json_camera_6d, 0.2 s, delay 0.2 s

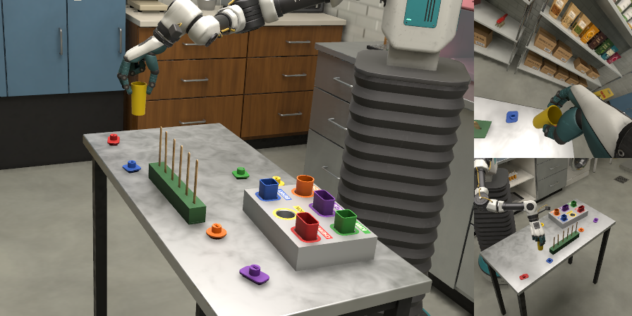R -252 -178 1613, -8 93 36, -99 -5 -11, 31, tips 15 23 124, 24 69 125, 7 69 125, -10 43 56, -22 42 51. Base. Camera 641, 7 -93 -36
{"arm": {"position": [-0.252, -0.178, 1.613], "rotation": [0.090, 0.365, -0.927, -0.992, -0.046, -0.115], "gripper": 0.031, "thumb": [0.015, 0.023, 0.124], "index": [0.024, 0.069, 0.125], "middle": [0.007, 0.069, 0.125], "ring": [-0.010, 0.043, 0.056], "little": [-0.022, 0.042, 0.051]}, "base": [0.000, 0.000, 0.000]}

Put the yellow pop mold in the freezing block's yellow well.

{"arm": {"position": [-0.180, -0.167, 1.542], "rotation": [0.238, 0.366, -0.900, -0.968, 0.010, -0.252], "gripper": 0.017, "thumb": [0.017, 0.039, 0.120], "index": [0.023, 0.059, 0.123], "middle": [0.006, 0.061, 0.122], "ring": [-0.010, 0.043, 0.056], "little": [-0.022, 0.042, 0.050]}, "base": [0.000, 0.000, 0.000]}
